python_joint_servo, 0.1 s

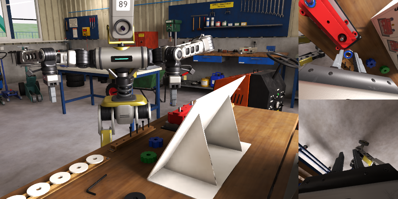R joints 110 82 -101 126 -83 95 -73, 330 -330 132, 1 0 -100, -89 -45 -1, 28. L joints 111 47 -110 98 -77 83 -45, 464 225 129, 1 0 -100, 100 -5 1, 31. Torso joints 380. Base. Camera 1502 28 412, -96 8 -25, 9 100 -2
right.servo_j([1.922, 1.433, -1.770, 2.194, -1.445, 1.657, -1.279])
right.gripper.move(0.028)
left.servo_j([1.938, 0.812, -1.926, 1.712, -1.344, 1.447, -0.779])
left.gripper.move(0.031)
torso.move(0.380)
base.move(0.000, 0.000, 0.000)

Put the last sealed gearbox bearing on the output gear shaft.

right.servo_j([1.921, 1.433, -1.770, 2.195, -1.446, 1.656, -1.279])
left.servo_j([1.995, 0.931, -1.934, 1.798, -1.338, 1.498, -0.808])
left.gripper.move(0.000)
